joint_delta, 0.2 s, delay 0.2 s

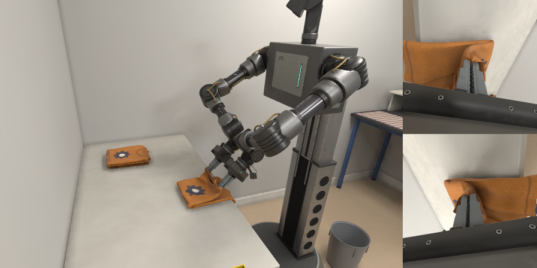R joints 62 4 -120 98 -69 -76 99, 467 -73 73, 71 0 -71, -71 -1 -71, 3. L joints 60 8 -117 99 -64 -79 90, 466 79 74, 70 0 -71, 71 0 70, 3. Torso joints 904. Base. Camera 888 943 730, -32 -86 -39, -94 34 2

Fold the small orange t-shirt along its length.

R499500501500499499500502 L499500501500499498500497 B500500500
